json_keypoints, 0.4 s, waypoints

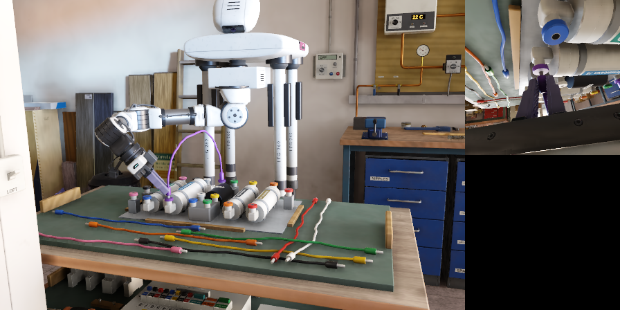R 717 -51 109, -24 60 -76, -93 -38 0, 13. Base. Camera 1785 527 429, -93 -32 -18, -32 95 -2
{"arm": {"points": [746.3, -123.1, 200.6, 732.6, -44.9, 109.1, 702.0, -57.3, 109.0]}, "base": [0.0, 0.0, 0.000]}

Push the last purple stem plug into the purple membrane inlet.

{"arm": {"points": [746.3, -122.9, 187.6, 726.5, -47.4, 96.0, 708.0, -54.9, 95.9]}}
